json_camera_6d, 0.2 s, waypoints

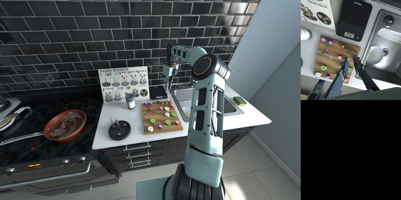R 138 -99 825, -1 74 67, 76 -44 49, 18. Base. Camera 670, 0 -74 -67
{"arm": {"position": [0.138, -0.099, 0.825], "rotation": [-0.653, -0.512, 0.558, 0.758, -0.436, 0.486], "gripper": 0.018}, "base": [0.000, 0.000, 0.000]}

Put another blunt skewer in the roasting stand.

{"arm": {"position": [0.139, -0.092, 0.831], "rotation": [-0.653, -0.513, 0.558, 0.758, -0.436, 0.485], "gripper": 0.018}, "base": [0.000, 0.000, 0.000]}
